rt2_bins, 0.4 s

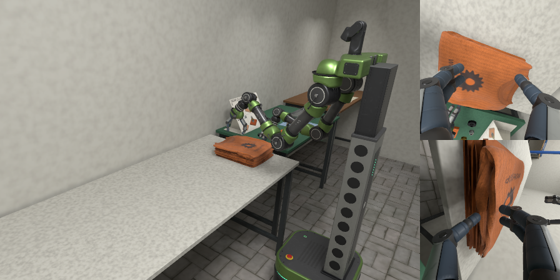R 578 -146 891, 8 87 -50, -21 50 84, 32, tips 0 -25 145, 12 24 147, -12 24 147. L 633 129 1012, 0 0 -100, 96 29 0, 89, tips 0 54 146, 12 -53 147, -12 -53 147. Base. Camera -377 1723 1670, 57 -74 -36, -79 -62 3

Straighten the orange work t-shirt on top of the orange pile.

0 134 140 128 127 128 129 192 128 129 128 128 127 128 128 127 128 128 128 128 128 128 128 74 128 128 128 128 128 128 128 128 128 128 128 128
